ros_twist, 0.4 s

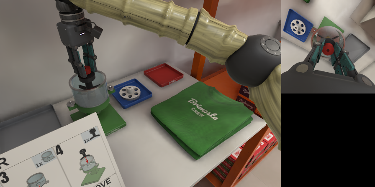R 855 59 258, 0 0 -100, -44 90 0, 30. Base. Camera 314 109 558, 71 -32 -63, -43 -90 -2

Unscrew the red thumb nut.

twist: {linear: {x: 0.000, y: 0.000, z: 0.000}, angular: {x: 0.00, y: -0.02, z: 0.01}}
gripper: {position: 0.042}
cmd_vel: {linear: {x: 0.000, y: 0.000}, angular: {z: 0.000}}
